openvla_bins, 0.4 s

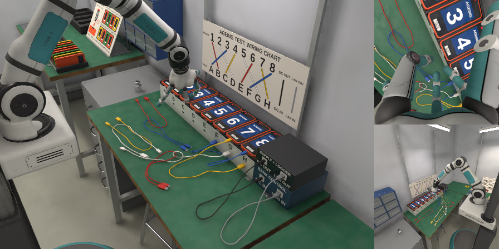R -6 -121 1371, 11 56 82, 70 54 -46, 30, tips 0 -23 146, 113 -37 129, 14 19 146, -14 19 146, -113 -37 129. Base. Camera 861, -1 -82 -57

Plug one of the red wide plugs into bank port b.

87 108 190 103 72 79 50 128 127 128 128 128 128 128 128 128 128 128 128 128 128 128 128 128 128
